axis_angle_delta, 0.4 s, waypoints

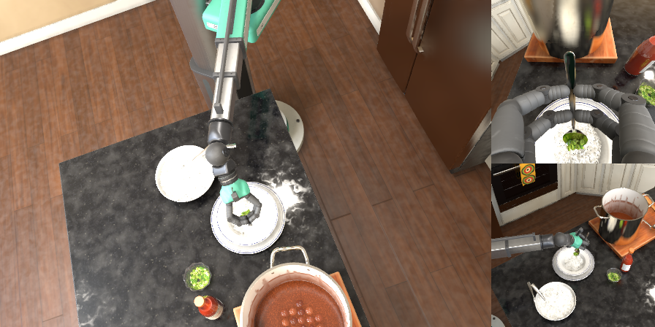R 470 -794 193, 57 -46 -67, -65 -76 -3, 3, tips 18 -11 130, 18 8 130, -18 8 130, -18 -9 131. Camera 840 -1079 1526, -32 31 -90, 88 46 -15

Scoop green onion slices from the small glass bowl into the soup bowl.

position: -1.4 2.2 5.1; rotation: -0.65 -0.74 0.15 14.8; gripper: 0.0; thumb: 0.0 0.5 -0.4; index: 0.0 -0.9 -0.5; middle: 0.0 -1.0 -0.6; ring: 0.0 0.9 -0.4
